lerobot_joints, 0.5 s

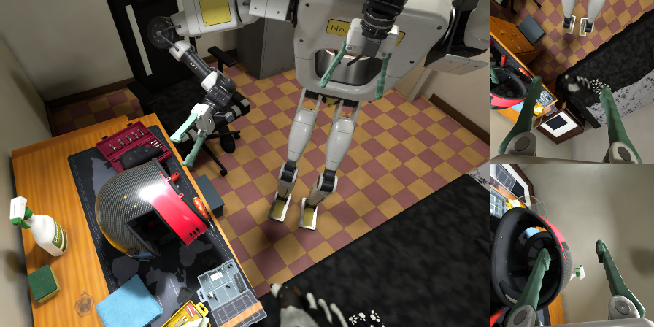R joints 50 71 -91 132 81 -28 130, 526 -431 320, 99 -10 -5, 3 -19 98, 100. L joints 159 4 -88 107 -78 45 -161, 355 -11 540, 0 0 -100, 0 100 0, 124. Torso joints 502. Camera 1027 -121 1022, -59 -13 -80, -28 96 4
{"right_j1.pos": 50.1, "right_j2.pos": 70.7, "right_j3.pos": -90.8, "right_j4.pos": 132.2, "right_j5.pos": 81.0, "right_j6.pos": -28.4, "right_j7.pos": 130.0, "right_grip.pos": 81, "left_j1.pos": 159.1, "left_j2.pos": 3.5, "left_j3.pos": -88.3, "left_j4.pos": 107.1, "left_j5.pos": -77.8, "left_j6.pos": 44.9, "left_j7.pos": -160.6, "left_grip.pos": 100, "t1.pos": 502.4}

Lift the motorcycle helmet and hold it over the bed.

{"right_j1.pos": 27.3, "right_j2.pos": 55.0, "right_j3.pos": -61.2, "right_j4.pos": 128.0, "right_j5.pos": 83.8, "right_j6.pos": -28.0, "right_j7.pos": 118.5, "right_grip.pos": 81, "left_j1.pos": 158.8, "left_j2.pos": 3.5, "left_j3.pos": -88.4, "left_j4.pos": 107.2, "left_j5.pos": -77.7, "left_j6.pos": 44.8, "left_j7.pos": -160.6, "left_grip.pos": 100, "t1.pos": 503.6}
